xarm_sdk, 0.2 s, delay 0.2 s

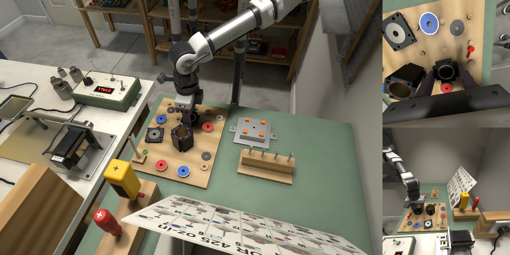R 634 71 45, 0 1 -100, -100 -4 0, 55. Base. Camera 1103 255 612, -58 -23 -78, -29 96 -7
arm.set_servo_cartesian([634.3, 71.4, 45.4, -180.0, 0.6, -87.5])
arm.set_gripper_position(427)
base.move(0.0, 0.0, 0.0)

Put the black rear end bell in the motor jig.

arm.set_servo_cartesian([628.2, 149.5, 78.0, -180.0, 0.4, -88.5])
arm.set_gripper_position(350)
base.move(-0.1, 0.1, 0.0)
